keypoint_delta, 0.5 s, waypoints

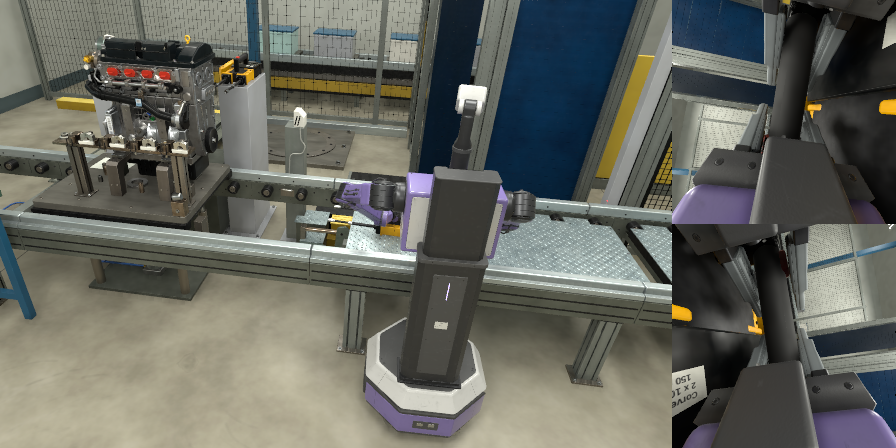R 461 1130 2099, -39 6 92, 2 -100 7, 37. L 403 1129 2113, 67 5 74, -2 100 -5, 46. Base. Camera 1247, 2 51 86, 100 -4 0

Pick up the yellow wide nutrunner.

R500504500501474504499494496 L500507500502465508498475492 B500500500
